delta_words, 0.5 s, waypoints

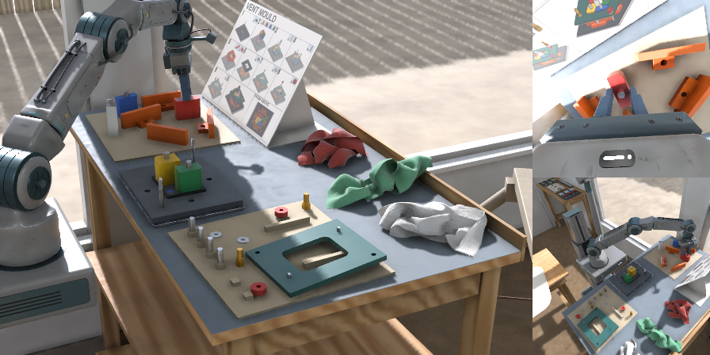R -211 751 2104, 11 99 0, 4 0 -100, 30. Base. Camera 1674, 0 43 90, 100 0 0

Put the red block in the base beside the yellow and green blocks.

R left 3 up 23 near 3 ccw 3 close 30 B500500500
